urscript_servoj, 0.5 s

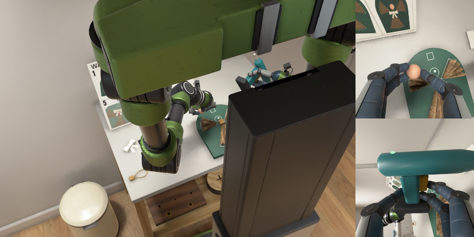R joints 48 -3 70 103 -104 53, 461 -293 195, 72 59 -36, -9 -43 -90, 34, tips 0 -29 145, 12 31 146, -12 15 147. L joints -30 3 76 46 -55 77, 480 -74 86, 36 -16 -92, -27 -96 6, 20, tips 0 19 145, 12 -19 146, -12 -18 146. Torso joints 839. Base. Camera -429 303 1234, 61 -18 -77, -35 -94 -5
servoj([0.8351, -0.0590, 1.2183, 1.8035, -1.8106, 0.9316]) # right
rq_move(185) # right
set_thumb([0.000, -0.029, 0.145]) # right
set_index([0.012, 0.031, 0.146]) # right
set_middle([-0.012, 0.015, 0.147]) # right
servoj([-0.5149, 0.0552, 1.3266, 0.8068, -0.9598, 1.3424]) # left
rq_move(215) # left
set_thumb([0.000, 0.019, 0.145]) # left
set_index([0.012, -0.019, 0.146]) # left
set_middle([-0.012, -0.018, 0.146]) # left
set_torso([0.839])
set_base([0.000, 0.000, 0.0000])

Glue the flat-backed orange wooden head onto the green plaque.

servoj([0.8479, -0.0602, 1.2282, 1.8033, -1.8020, 0.9391]) # right
rq_move(217) # right
set_thumb([0.000, -0.019, 0.143]) # right
set_index([0.012, 0.021, 0.145]) # right
set_middle([-0.012, 0.003, 0.142]) # right
servoj([-0.6794, 0.1147, 1.2284, 0.8126, -0.8221, 1.4054]) # left
rq_move(245) # left
set_thumb([0.000, 0.012, 0.143]) # left
set_index([0.012, -0.011, 0.144]) # left
set_middle([-0.012, -0.012, 0.144]) # left
set_base([0.000, 0.000, 0.0001])
